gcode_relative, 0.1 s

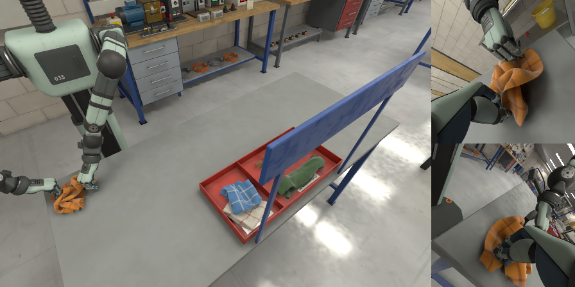R 378 -243 20, 0 0 -100, 4 100 0, 0, tips 12 41 104, 18 41 105, 4 39 105, -10 38 102. L 416 -115 15, 0 0 -100, -62 79 0, 0, tips 11 -37 104, 18 -39 104, 3 -37 105, -11 -38 102. Base. Camera 1115 25 770, -58 39 -72, 57 82 -1

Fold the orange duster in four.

T1 G91 G1 X-0.1 Y0.3 Z4.9 A-0.3 B0.1 C0.0 S0.0
T2 G91 G1 X-0.3 Y0.6 Z3.1
